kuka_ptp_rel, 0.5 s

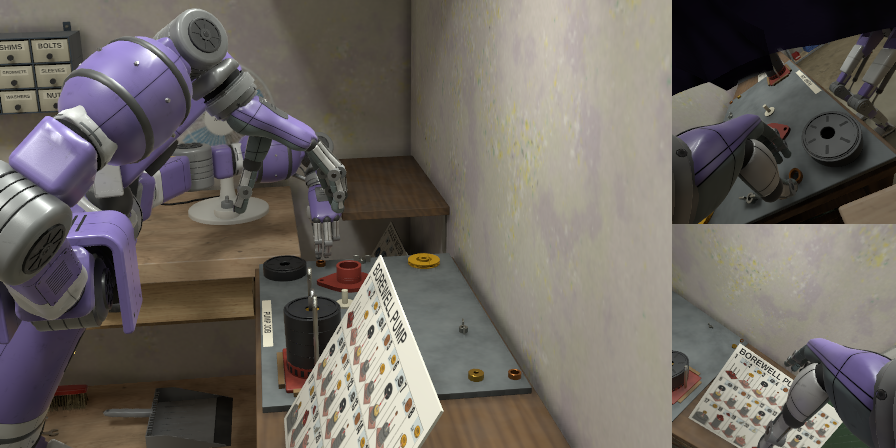R joints 35 121 50 114 117 -88 46, 378 -243 393, 0 0 -100, 100 0 0, 96, tips 15 -12 123, 21 106 124, 4 106 125, -13 107 122. L joints 111 73 -76 58 122 -95 -98, 470 479 52, 0 0 -100, -10 100 0, 31, tips 15 -24 124, 24 -70 125, 6 -70 125, -10 -40 66. Torso joints 304. Base. Camera 344 -1233 707, 9 94 -33, 99 -10 -3

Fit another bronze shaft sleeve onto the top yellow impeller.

L: PTP_REL {A1 -3.16, A2 0.06, A3 -0.14, A4 0.27, A5 0.33, A6 3.31, A7 -1.65}
L: GRIP(30.8)
